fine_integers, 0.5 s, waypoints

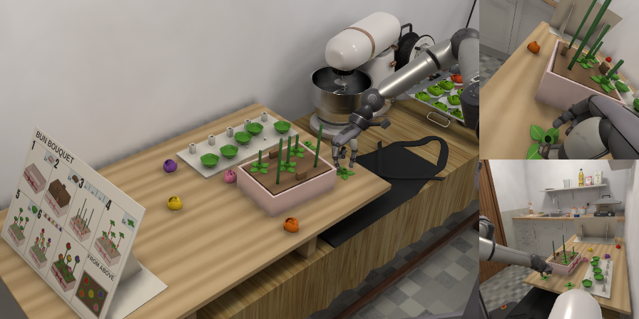R 319 -350 150, -4 37 -93, 99 10 0, 14, tips 13 22 105, 13 59 105, 5 37 62, -8 33 55. Base. Camera 870 934 1167, -15 -79 -59, -99 17 2
31897,-35027,14983,-19011,-21027,-3631,1384,1303,2150,10470,1325,5934,10525,495,3656,6194,-801,3340,5492,0,0,0

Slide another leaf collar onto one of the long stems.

31928,-35091,13409,-18998,-21085,-3584,133,1238,3036,10471,1262,5076,10536,485,3656,6183,-803,3338,5502,9,5,0
